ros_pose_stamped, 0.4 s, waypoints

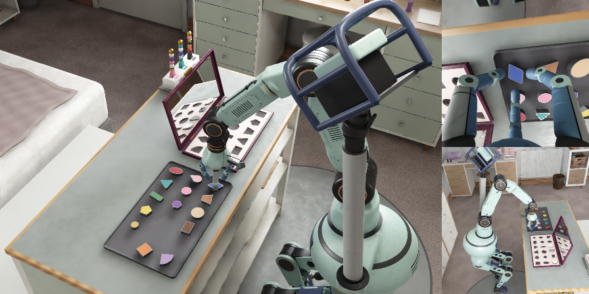R 385 54 47, 0 0 -100, 59 81 0, 42, tips 0 -29 147, 26 15 147, -25 15 146. Base. Camera -97 1076 1272, 30 -66 -69, -90 -44 2
pose: {position: {x: 0.3853, y: 0.0541, z: 0.0471}, orientation: {x: 0.308, y: 0.951, z: 0.000, w: 0.001}}
gripper: {position: 0.0422}
thumb: {thumb_x: 0.0000, thumb_y: -0.0291, thumb_z: 0.1467}
index: {index_x: 0.0255, index_y: 0.0146, index_z: 0.1467}
middle: {middle_x: -0.0249, middle_y: 0.0146, middle_z: 0.1463}
base: {forward: 0.0000, left: 0.0000, turn_left: 0.000}

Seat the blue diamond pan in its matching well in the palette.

pose: {position: {x: 0.3864, y: 0.0538, z: 0.0218}, orientation: {x: 0.308, y: 0.951, z: 0.000, w: 0.002}}
gripper: {position: 0.0412}
thumb: {thumb_x: 0.0000, thumb_y: -0.0289, thumb_z: 0.1467}
index: {index_x: 0.0256, index_y: 0.0146, index_z: 0.1467}
middle: {middle_x: -0.0246, middle_y: 0.0140, middle_z: 0.1471}
base: {forward: -0.0002, left: 0.0000, turn_left: 0.000}
